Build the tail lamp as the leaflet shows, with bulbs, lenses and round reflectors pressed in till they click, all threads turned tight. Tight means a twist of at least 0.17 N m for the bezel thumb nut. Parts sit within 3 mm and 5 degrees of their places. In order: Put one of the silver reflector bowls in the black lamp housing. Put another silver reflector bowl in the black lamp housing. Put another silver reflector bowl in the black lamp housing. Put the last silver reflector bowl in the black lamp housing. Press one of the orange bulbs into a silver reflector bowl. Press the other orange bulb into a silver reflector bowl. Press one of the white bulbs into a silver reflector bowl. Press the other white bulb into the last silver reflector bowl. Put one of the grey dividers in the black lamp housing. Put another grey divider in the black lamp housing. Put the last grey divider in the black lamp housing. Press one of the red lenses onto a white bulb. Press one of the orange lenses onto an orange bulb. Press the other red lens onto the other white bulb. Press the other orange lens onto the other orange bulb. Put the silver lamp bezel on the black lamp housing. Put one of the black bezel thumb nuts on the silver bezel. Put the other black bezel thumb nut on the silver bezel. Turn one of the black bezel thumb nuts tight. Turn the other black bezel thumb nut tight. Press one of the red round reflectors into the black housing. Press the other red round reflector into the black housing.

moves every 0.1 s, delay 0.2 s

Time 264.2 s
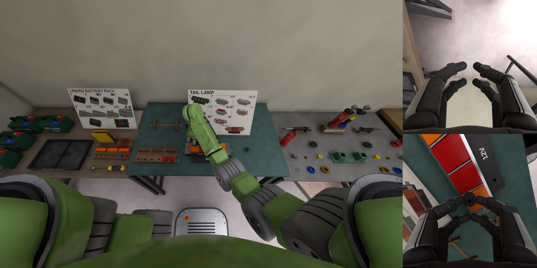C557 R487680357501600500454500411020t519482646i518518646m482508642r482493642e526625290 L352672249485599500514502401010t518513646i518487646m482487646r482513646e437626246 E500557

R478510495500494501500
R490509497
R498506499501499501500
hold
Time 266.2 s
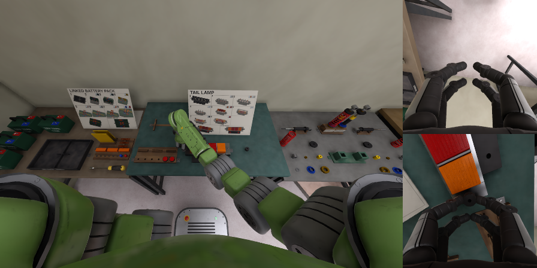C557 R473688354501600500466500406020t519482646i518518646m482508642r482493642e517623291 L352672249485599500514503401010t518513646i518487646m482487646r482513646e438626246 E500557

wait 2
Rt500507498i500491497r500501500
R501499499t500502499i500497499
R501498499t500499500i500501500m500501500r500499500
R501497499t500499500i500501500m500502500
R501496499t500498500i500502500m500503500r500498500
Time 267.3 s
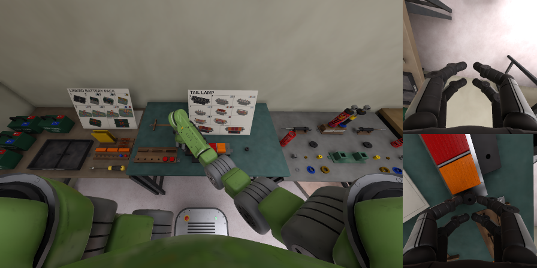C557 R474686354501600500464500407026t519479646i518521646m482511643r482491642e518623291 L352672249485599500514503401010t518513646i518487646m482487646r482513646e438626246 E500557

R549491501499523500500i500502501m500509503r500490503
R561497501499528500500
R566499501500532500500m500503501r500497501
R568500501500533500500r500498500
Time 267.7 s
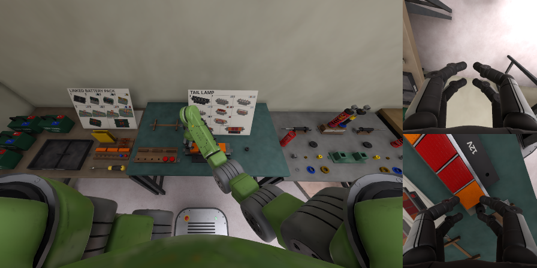C557 R487681355500600500444500417036t519474646i518526646m482523646r482478646e525626288 L353672249485599500514503401010t518513646i518487646m482487646r482513646e438626246 E500557

R568500501499532500500
R568501501499532499500m500501500r500499500
R568501501500533499500
R569501502500533499500
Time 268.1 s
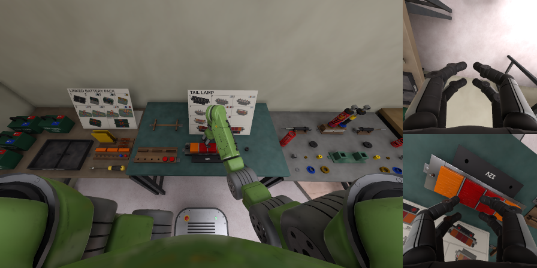C557 R518680356499600500409499458036t519474646i518526647m482525647r482474646e538631283 L352672249485599500514503401010t518513646i518487646m482487646r482513646e437626246 E500557

R569501501500532499500
R568501501500532499500
R566501501500532500500
R559502501499528500500
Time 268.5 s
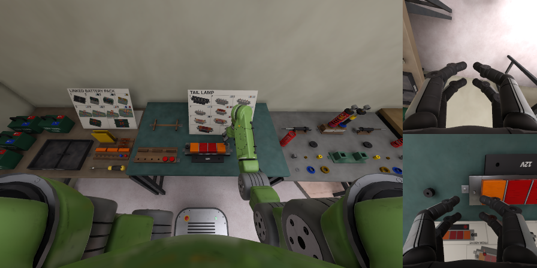C557 R548681357499600500400499506036t519474646i518526647m482526647r482474646e548633281 L352672249485599500514503401010t518513646i518487646m482487646r482513646e437626246 E500557

R548505501499523499500
R534510500500516499500
R520513500501510499500
R509510499501505499500
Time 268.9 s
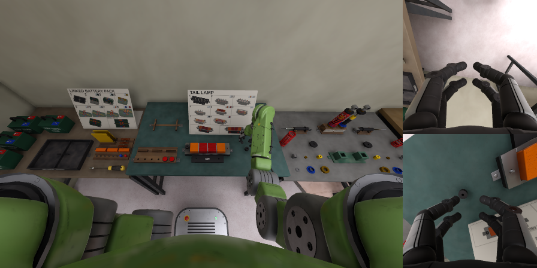C557 R571683357499600499410499544036t519474646i518526647m482526647r482474646e556633283 L352672249485599500514503401010t518513646i518487646m482487646r482513646e437626246 E500557

R503505499500502499500
R501502499
R500501499
hold
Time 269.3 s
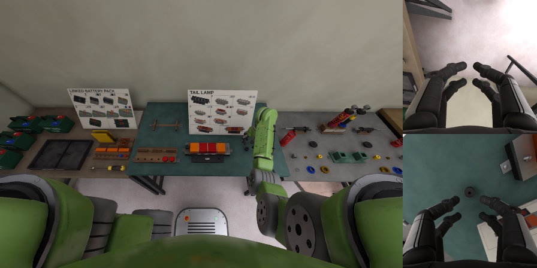C557 R575687358499600500414500550036t519474646i518526647m482526647r482474646e558633283 L352672249485599500514503401010t518513646i518487646m482487646r482513646e437626246 E500557

hold
hold
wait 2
R500506498
R499513498
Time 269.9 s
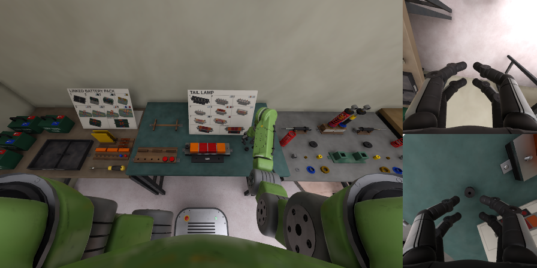C557 R575687357500600500413500550036t519474646i518526647m482526647r482474646e557633283 L352672249485599500514503401010t518513646i518487646m482487646r482513646e437626246 E500557

R499518498
R500520499501500500500
R500515499
R500507499
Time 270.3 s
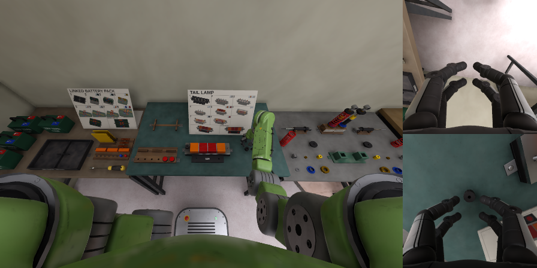C557 R574693357500600499413500550036t519474646i518526647m482526647r482474646e557634283 L352672249485599500514503401010t518513646i518487646m482487646r482513646e437626246 E500557

R501502499
hold
hold
hold
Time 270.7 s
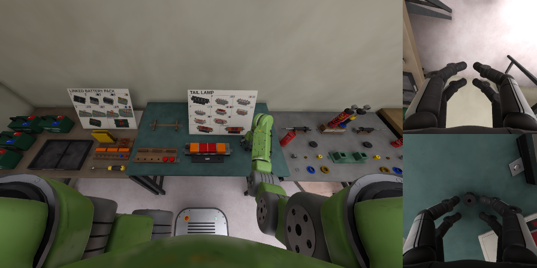C557 R574697357500600500413500550036t519474646i518526647m482526647r482474646e557635282 L352672249485599500514503401010t518513646i518487646m482487646r482513646e437626246 E500557

Rt500504501i500494500m500494500r500505500
Rt500510501i500489500m500489500r500511500
Rt500501500i500496499m500497499r500503499
Rt499506498i500490497m500491497r500509498
Rt499501499i500499499m500496500r500503500
Rt500503500i500497500m500498500r500502500
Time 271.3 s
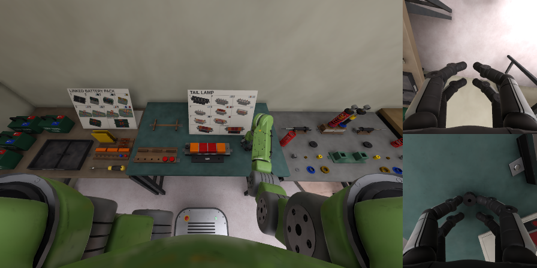C557 R575696357500600500413500550023t519480647i518519647m482519647r482481646e557635282 L352672249485599500514503401010t518513646i518487646m482487646r482513646e437626246 E500557

Rt500506499i500493498m500496499r500504499
Rt500509497i500487495m500491496r500509496
Ri500487495
Rt500510497i500486496m500493498r500507498
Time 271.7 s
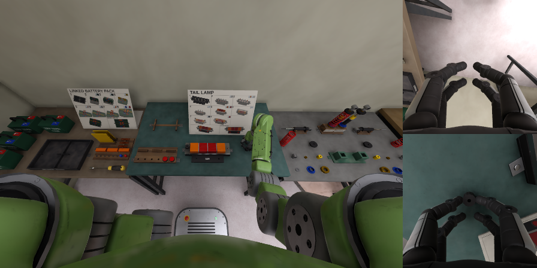C557 R575696357500600500413500550022t518480646i518518646m482516646r482484646e557635282 L352672249485599500514503401010t518513646i518487646m482487646r482513646e437626246 E500557

hold
hold
Ri500486495
R500497499
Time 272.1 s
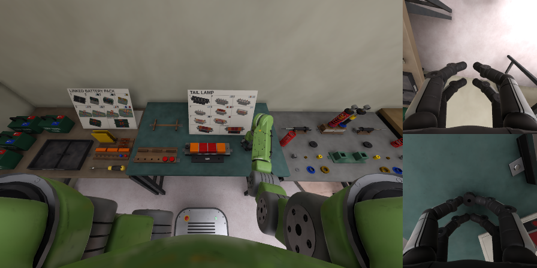C557 R575696357500600500413500550020t518482646i518517646m482507643r482493643e557635282 L352672249485599500514503401010t518513646i518487646m482487646r482513646e437626246 E500557

R500492499
R500484499500503500500
R500474499500508500500
R494467498500514500500
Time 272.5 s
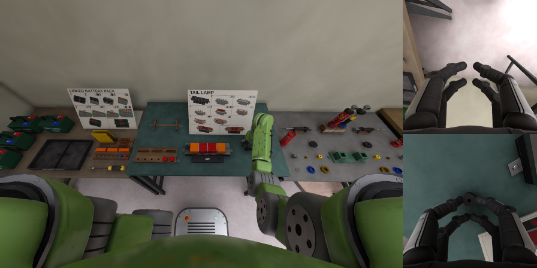C557 R574695357500600500413500550019t518482647i518517646m482507643r482493643e557635282 L352672249485599500514503401010t518513646i518487646m482487646r482513646e437626246 E500557

R485462497500520500500
R470469496500524500500
R452484495499527500500
R446497494499526501500
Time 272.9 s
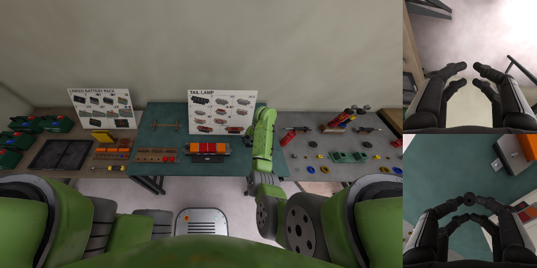C557 R571681357500600501425499566019t518482647i518517646m482507643r482493643e556634282 L352672249485599500514503401010t518513646i518487646m482487646r482513646e437626246 E500557

R452505495500522501500
R466511496500517501500
R481515497500512501500
R493514498500507501500
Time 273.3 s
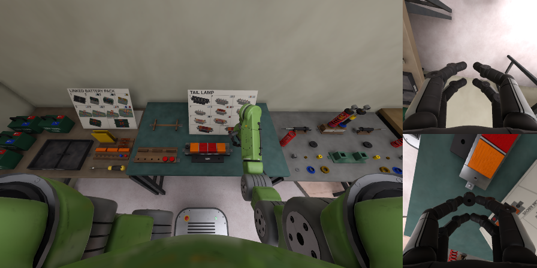C557 R551679355500600501455500589019t518482647i518517646m482507643r482493643e550635280 L352672249485599500514502401010t518513646i518487646m482487646r482513646e437626246 E500557

R499509499
R501505499500501500500
hold
Ri499486494
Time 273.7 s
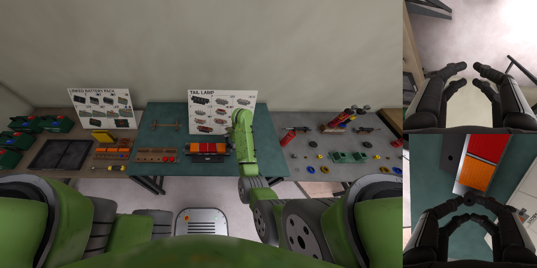C557 R545684354500600500466500594019t518482647i518517646m482507643r482493643e548637278 L352672249485599500514503401010t518513646i518487646m482487646r482513646e437626246 E500557

R500499499i499486494
Ri499486495
Ri498487495
Ri498487495
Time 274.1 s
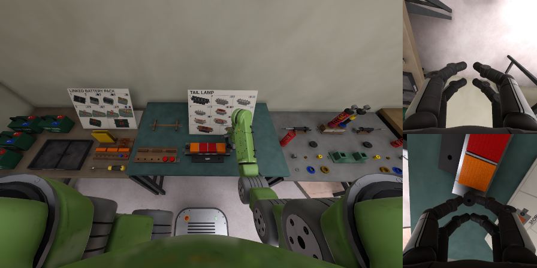C557 R545685354500600500467500594019t518482647i518517646m482507643r482493643e548637278 L352672249485599500514503401010t518513646i518487646m482487646r482513646e437626246 E500557

Ri498487495
Ri498487495
Ri498487495
Ri498487495
Ri498487495
Ri498487495
Ri498487495
Ri498487495
Ri498487495
R501500499i498487495
R500502498i498487495
R500504498i498487495
R501504499i498487495
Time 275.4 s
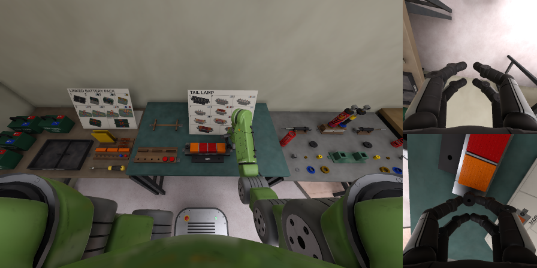C557 R545685354500600500466500594019t518482647i518517646m482507643r482493643e548637278 L352672249485599500514503401010t518513646i518487646m482487646r482513646e437626246 E500557

R501504499i498487495
R501505499i498487495
R500505499i498487495
R500504499i497487495
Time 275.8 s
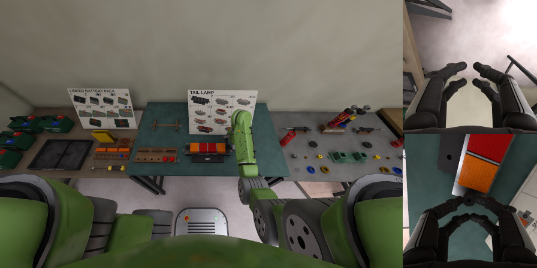C557 R545687354500600500466500594019t518482647i518517646m482507643r482493643e548637278 L352672249485599500514503401010t518513646i518487646m482487646r482513646e437626246 E500557

R501503499i497487495
Ri497487495
Ri497487495
Ri497487495
Ri497487495
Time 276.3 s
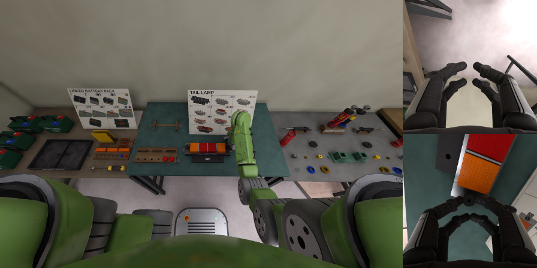C557 R545689354500600500466500594019t518482647i518517646m482507643r482493643e548638278 L352672249485599500514503401010t518513646i518487646m482487646r482513646e437626247 E500557

Rt500505498i498493498m500499500r500501500 L501499502
R500500499t500501500i500499500m500499500r500501500 L502500508500499500500
R500499499t500499500i500501500m500501500r500499500 L505501517500496500500
Rt500498500i500501500m500502500r500498500 L508502527500494500500
R501498499t500498500i500502500m500503500r500497500 L512502539500491499500
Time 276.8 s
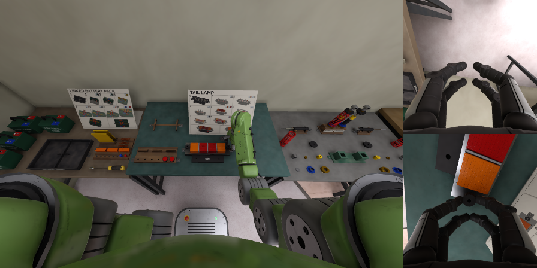C557 R545689354500600500466500594021t518481647i518518646m482507643r482493643e548638278 L352672251485599500515502401010t518513646i518487646m482487646r482513646e437626247 E500557

R501495499t500497500i500502500m500503500r500497500 L517502549501487499500
R501492499500496500500i500504500m500504500r500496500 L523502555501485499500
R501491499500488500500t500499500i500502500m500507502r500493502 L529501558501484499500
R501491499500478500500m500509503r500491503 L532500558501483499500
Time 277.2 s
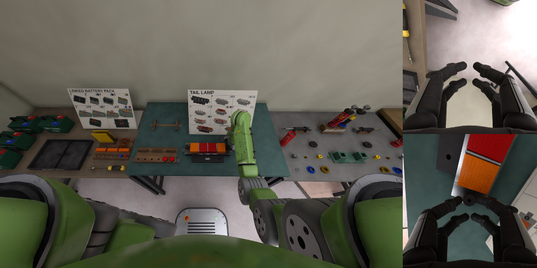C557 R545688354500600500466500594025t518479647i518520647m482510643r482490643e548637278 L357673267486599498529502404010t518513646i518487646m482487646r482513646e439625249 E500557

R500493499500467500500m500509503r500492503 L535500556501483499500
R500495499501459500500r500494502 L537500555501483498500
R500495498501454500500m500504501 L540500553502483498500
R500495498500451500500r500498500 L544499550502483499500
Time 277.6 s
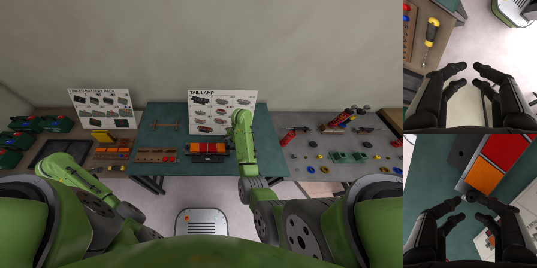C557 R545684354500600500444500583029t518477647i518522647m482517645r482483645e548637278 L369674290487599495549502413010t518513646i518487646m482487646r482513646e441622252 E500557

R500496498500451500500i500501500 L548499547502483499500
R500496498501451500500m500501500r500499500 L552499543502483498500
R500496497501450500500e500499498 L555499538502483498500e504494513
R500495497501450500500e499500500 L558499533501483498500e506495511
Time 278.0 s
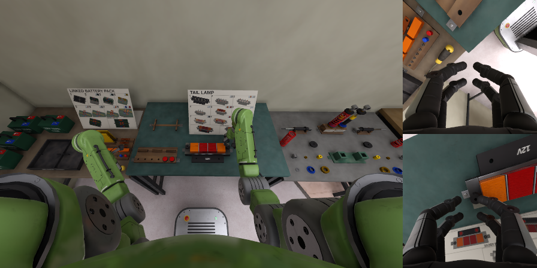C557 R545683353500600501402499519029t518477647i518522647m482522647r482478646e548636277 L390674315490599493572502430010t518513646i518487646m482487646r482513646e441618257 E500557

R500496497501450500500e500497499 L561499529502483498500e503498507
R500496497501450500500e500498499 L563499525502483498500e509492509
R499497496500451500500e500501500 L564500521502483498500e510492509
R499497496500451501500e500502502 L564500519501483498500e510498510
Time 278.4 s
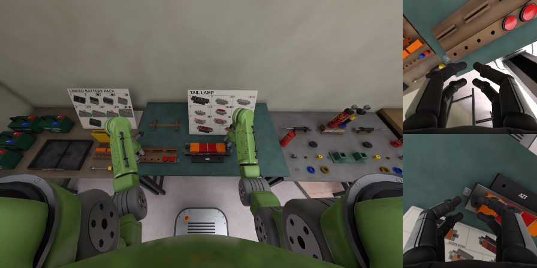C557 R545681353499600502415500447030t518477647i518523647m482522647r482478646e548635276 L415674330494599492587502451010t518513646i518487646m482487646r482513646e444616262 E500557

R498497496500450501500e501502502 L564500519502483498500e511499513
R498497496501450501500e500501503 L565502518502483499500e512496515
R498497496501450501500e500501501 L565504517501483499500e514495518
R499498496500450500500e499500501 L561505516501484498500e515494519
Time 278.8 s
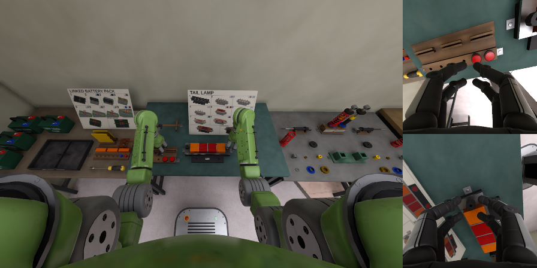C557 R544680351497600500474499403030t518477647i518523647m482522647r482478646e548636276 L442675339497600493597501475010t518513646i518487646m482487646r482513646e449614267 E500557

R498499495500451500500e499500502 L553508513502486498500e514495517
R498500495500451501500 L541511509502489499500
R498501495500450501500 L528513506501493499500
R498501496500450500500 L516512503501496499500
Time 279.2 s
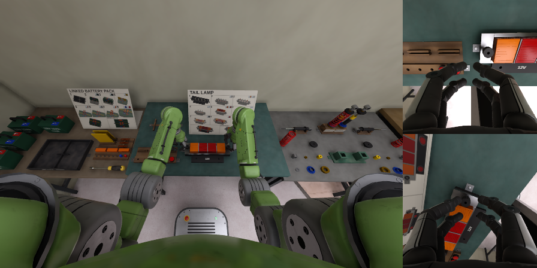C557 R543679350497600498539500408030t518477647i518523647m482522647r482478646e547636276 L466677346499600493600501495010t518513646i518487646m482487646r482513646e455611274 E500557

R498502497500450500500 L506508501
R498502497500453500500 L501504500
R498502498500459500500
R499503498500468500500
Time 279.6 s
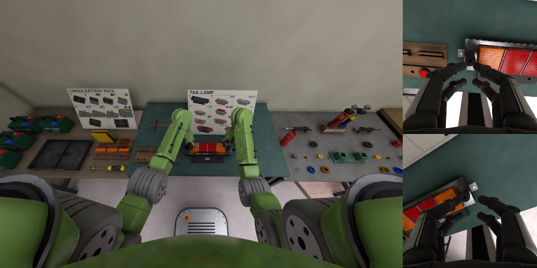C557 R542680348498600496595500468030t518477647i518523647m482522647r482478646e547634276 L477682348499600494600501505010t518513646i518487646m482487646r482513646e458612277 E500557

R500503498500476500500
R500503498500484500500
R500503499500492500500
R500502499500497500500
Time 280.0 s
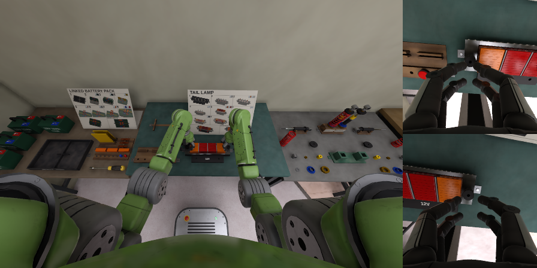C557 R542682348501600495598500518030t518477647i518523647m482522647r482478646e546633275 L477683348500600495600500505010t518513646i518487646m482487646r482513646e458612277 E500557

R500501499
hold
hold
hold
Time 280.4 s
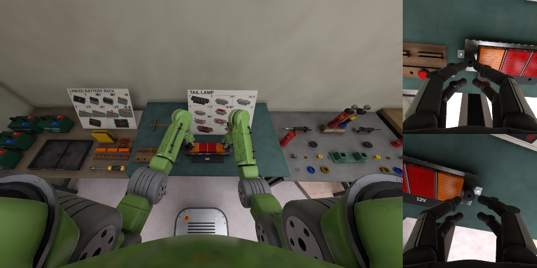C557 R542683348501600495597500526030t518477647i518523647m482522647r482478646e546633275 L477683348500600495600500505010t518513646i518487646m482487646r482513646e458612277 E500557

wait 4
R499499499
L499500499
R499499499
hold
hold
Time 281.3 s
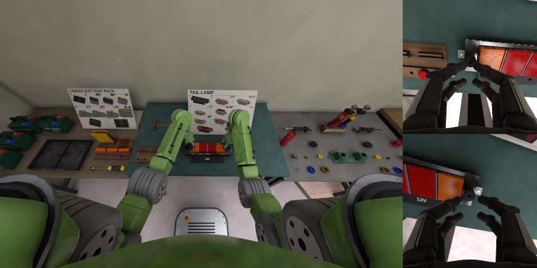C557 R542683348501600495597500526030t518477647i518523647m482522647r482478646e546633275 L477683348500600495600500505010t518513646i518487646m482487646r482513646e458612277 E500557

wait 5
R501504499500493500500t500503500i500498500m500499500r500501500 L503503499500483499500
R502508500500487500500t500506500i500495500m500495500r500505500 L505507500500468499500
R501506500500491500500 L504505500500477500500
Rt500505500i500495500m500495500r500505500 L501501500500492500500
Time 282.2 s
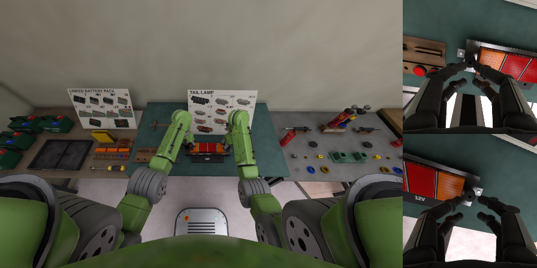C557 R542684348502600495595500532027t518479647i518522647m482522647r482478646e546633275 L478684348502600495598500522010t518513646i518487646m482487646r482513646e458612277 E500557

R500499499500499500500t500501500i500498500m500498500r500502500
R500500498t500505498i500494498m500495498r500505498 L500500498
R500504498t500501500i500498500m500498500r500502500 L500504498
R500507498t500503499i500497499m500497499r500503499 L500507498
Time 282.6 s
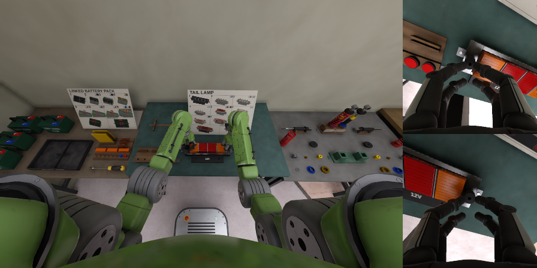C557 R542685348502600495593500538017t518484647i518517647m482517646r482483646e546633275 L478685349502600495594500535010t518513646i518487646m482487646r482513646e458612278 E500557

Rt500505498i500493498m500493498r500507498 L500507497
Rt500509497i500488496m500488496r500512496
R500505499m500490496r500510496 Li500499502
Lt500498499i500501500m500504498r500495498
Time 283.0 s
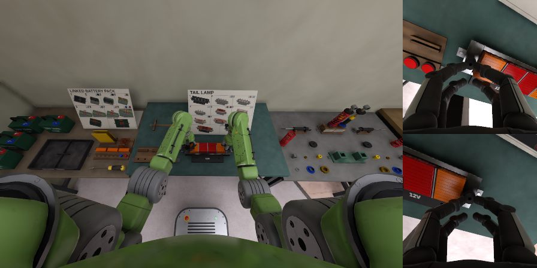C556 R543686349502600496593500538010t518488645i518514645m482511645r482489645e547634276 L478686350502600496594500535010t518513646i518487645m482487646r482513646e458612279 E500557

R499505498499504500500t500504499i500492498m500499500r500501500 L500506498499504500500t500495498i500505499m500508497r500492497
R496505498499525500500t500503499i500494498m500502501r500498501 L497506498499525500500
R493505498498547500500t501501499i500496499m500504501r500496501 L494505498499548499500i500506499r500494498
R492505499498557500500t501500500i500497499m500504501r500496501 L492505499498558499500t500494498i500508498m500504499r500496498
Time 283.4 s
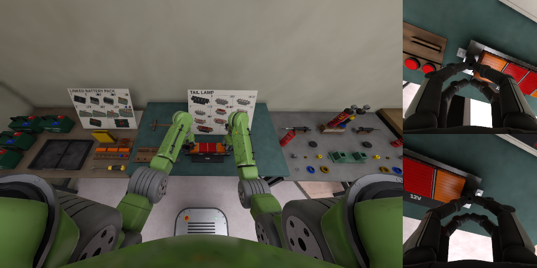C556 R542686349502600496593500536009t518489645i518514645m482507643r482494643e547634276 L478686350501600496594500533009t518512646i518487644m482490645r482509645e458612279 E500557

R492505500499559500500i500498500m500504501r500496501 L492505500498560500500i500509498m500505499r500495498
R492505502499560500500t500503500i500494499m500498500r500502500e500502499 L493505502499561500500t500493497i500510497m500506497r500494497e499512500
R494504504499560501500t500506498i500489497m500493497r500507497e500499501 L494506503499560500500t500492497i500512496m500507497r500493497e499513500
R495505505499560501500m500492497e500498501 L496506504499560500500t500493497i500510497m500505498r500494498e500511502
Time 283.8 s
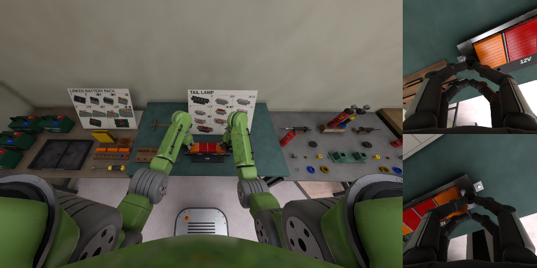C556 R539686349498600496587500450010t518489645i518514645m482511645r482489645e546635276 L475686350497600497585500447009t518512646i518487645m482494644r482506644e458615278 E500557

R497505506499560501500t501505498i500490497m500496498r500504498e500498500 L497506505499560501500i500509497m500503498r500496498e500510502
R498505507499560501500t501503499i500493498m500501501r500499501 L499506506499561501500t500495498i500508498m500503499r500497499
R500505507499560501500t501502499i500495499m500503501r500498501 L501506506499561501500i500507498m500502499r500498499
R502505507499560500500i500496499m500503501r500497501 L502506506499560501500
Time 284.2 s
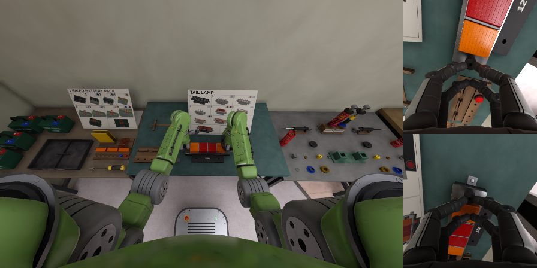C556 R537686352495600500515501401009t518489645i518514645m482507643r482493643e546634276 L473686353496600501513501401009t518512646i518487645m482493644r482506644e457619278 E500557

R504505506499560501500t500501500i500497500m500503501r500497501 L504506505499560501500r500497499
R506505505499560501500t500503500i500494499m500499500r500499500 L505506504499560501500m500503499
R507505504499560500500t500506498i500490497m500495498r500505498 L506506502500560501500t500494498i500508498m500504498r500496498
R508505502500560500500i500489496m500493497r500507497 L507505501500561501500
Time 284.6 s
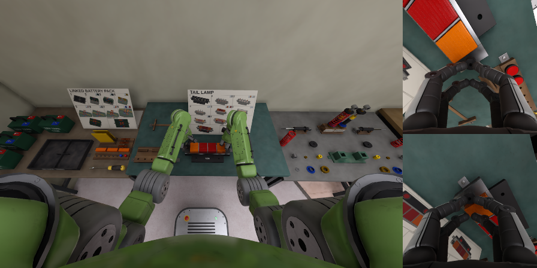C556 R538686356496600504433500426010t518488645i518514645m482510644r482490644e546635278 L474686357498600504431501428009t518512646i518487645m482493644r482506644e458622279 E500557

R509505500500560500500t500504498i500492497m500497499r500503499 L508505499500560501500
R509505498500560500500t500503499i500494498m500502501r500499501 L508506497500560501500
R509505496500560500500t501502499i500496499m500503501r500497501 L507506496500561501500t500495498i500507498m500503499r500497499
R508505494500560500500i500495499r500498501 L506506494500561500500
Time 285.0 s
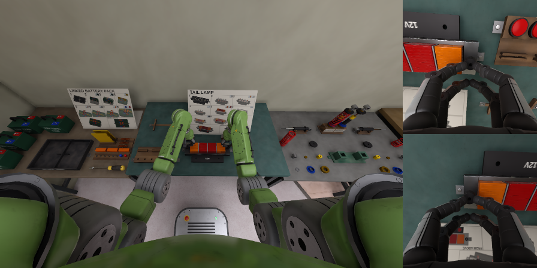C557 R541686357500600505400500507009t518488645i518514645m482507643r482493643e546636278 L477686358501600505400501509009t518512646i518487645m482493644r482506644e458624280 E500557

R507505493500560500500m500501500r500499500 L506506493500560500500m500502499r500498499
R505505491499560500500t500505499i500491498m500496499r500503499 L504505491501560500500t500496498i500506498
R503505490499560500500t500506498i500490497m500494498r500505498e500501498 L503505491501560499500i500506499e499511496
R501505489499560499500i500489496r500505498 L501505490500561500500t500495498i500507498m500503499r500497499
